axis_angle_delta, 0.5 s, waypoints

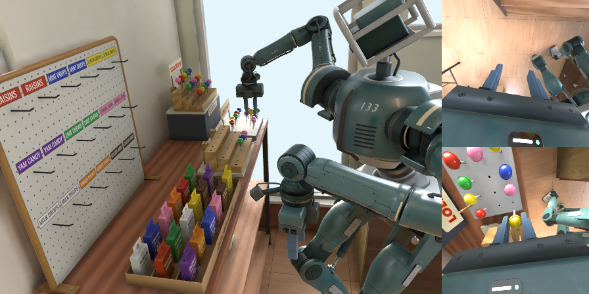R 168 -578 129, -1 0 -100, -82 57 1, 24. L 436 217 124, 0 0 -100, -72 -69 0, 53. Base. Camera 775 756 686, -29 -85 -44, -93 36 -9

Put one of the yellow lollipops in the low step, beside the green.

right position: 11.3 14.9 6.3; rotation: 0.79 0.61 0.04 2.8; gripper: 2.1
left position: 0.0 0.0 0.0
base: 0.0 0.0 0.0
